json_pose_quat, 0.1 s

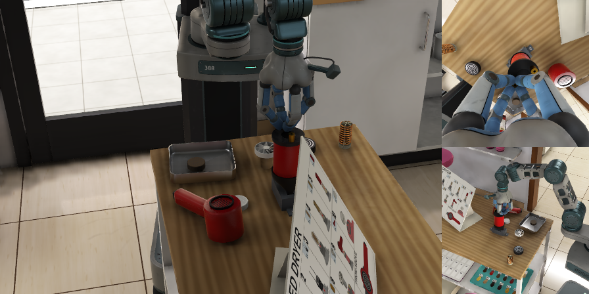R 613 156 182, 0 0 -100, 29 -96 0, 6, tips 0 -13 157, 12 0 157, 0 12 157, -14 0 156. Base. Camera 1844 56 901, -84 -2 -53, -1 100 -3
{"arm": {"position": [0.613, 0.156, 0.182], "rotation": [0.002, 0.989, 0.145, 0.001], "gripper": 0.006, "thumb": [0.000, -0.013, 0.157], "index": [0.012, 0.000, 0.157], "middle": [0.000, 0.012, 0.157], "ring": [-0.014, 0.000, 0.156]}, "base": [0.000, 0.000, 0.000]}

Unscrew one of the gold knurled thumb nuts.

{"arm": {"position": [0.612, 0.155, 0.183], "rotation": [-0.001, 0.925, 0.380, -0.001], "gripper": 0.000, "thumb": [0.000, 0.006, 0.146], "index": [-0.015, 0.000, 0.139], "middle": [0.000, -0.013, 0.139], "ring": [0.013, 0.000, 0.139]}}
